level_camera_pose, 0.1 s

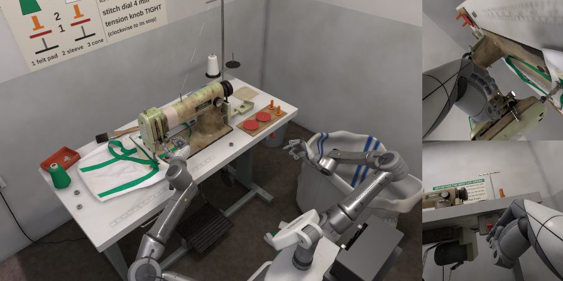R 347 1141 1217, -96 21 16, -5 -75 66, 0, tips 23 48 86, 19 52 134, 7 47 80, -11 44 71. L -209 886 998, -67 0 75, -73 -18 -66, 36, tips 14 -25 134, 25 -77 135, 6 -77 136, -11 -43 72. Base. Camera 1776, -2 66 75, 100 4 0
R587785554404521516495425566000t500500500i500500500m500500500r500500500 L448722499433500575427482434036t500500500i500500500m500500500r500500500 B500500500

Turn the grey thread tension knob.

Rt500501501m500500501 L445722502433500575427482434034t500498500i500501500m500502500r501500500
